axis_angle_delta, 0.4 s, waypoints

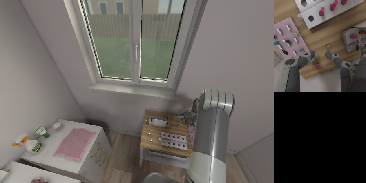R 659 -73 99, 1 7 -100, 31 95 7, 32, tips 0 -29 176, 30 124 157, 0 26 178, -30 122 159. Base. Camera 21 187 891, 74 28 -62, 35 -94 0

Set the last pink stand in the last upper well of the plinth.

position: 10.4 -3.7 -1.6; rotation: -0.35 -0.21 0.91 1.9; gripper: 3.2; thumb: 0.0 0.0 0.0; index: 0.0 -0.1 0.1; middle: 0.0 0.0 0.0; ring: 0.0 0.3 -0.3
base: 0.0 0.0 0.0
